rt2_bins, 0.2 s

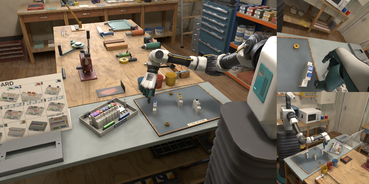R 412 -406 113, 1 -1 -100, 33 94 -1, 37, tips 15 11 124, 15 82 125, 7 43 74, -10 40 66, -22 39 59. Base. Camera 451 646 812, 2 -85 -53, -100 -2 -1

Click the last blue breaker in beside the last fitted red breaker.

0 116 127 128 128 128 157 157 128 128 128 128 128 128 128 128 128 128 128 128 128 128 128 128 128 128
